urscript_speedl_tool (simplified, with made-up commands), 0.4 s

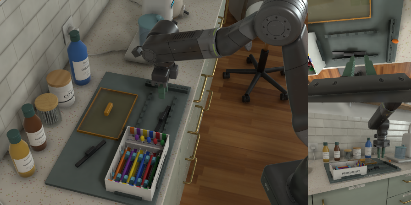R 31 905 966, 1 100 2, 26 -2 96, 24. Base. Camera 1007, 0 70 71, 100 0 0

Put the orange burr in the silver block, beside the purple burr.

speedl(in_tool([0.050, 0.212, 0.036, 0.03, 0.00, 0.00]), a=5)
rq_move(200)
set_base([0.000, 0.000, 0.000])
